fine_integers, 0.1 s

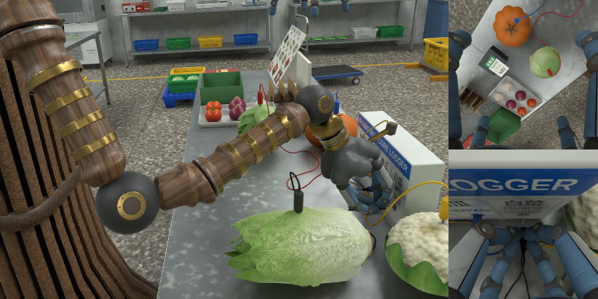R 757 -117 73, 53 2 -85, -56 -74 -37, 12, tips 0 -14 176, 13 0 175, 2 18 177, -18 -3 177. L 665 385 456, 0 0 -100, 0 -100 0, 195, tips 0 110 179, 110 0 179, 0 -110 179, -110 0 179. Camera 478 -913 571, -7 91 -41, 100 5 -5
75705,-11694,7343,-26424,10072,-7424,1211,0,-1409,17641,1318,-8,17535,246,1761,17685,-1772,-273,17684,66506,38508,45608,31396,4,-40,19540,0,10974,17884,10979,2,17881,-1,-10967,17887,-10980,3,17880

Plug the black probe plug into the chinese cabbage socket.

75858,-11683,7356,-26411,10014,-7378,878,0,-1450,17664,1363,-8,17524,14,1469,17541,-1492,-1,17536,66504,38524,45607,31396,3,-53,19540,0,10974,17884,10979,2,17880,-1,-10967,17887,-10980,3,17880
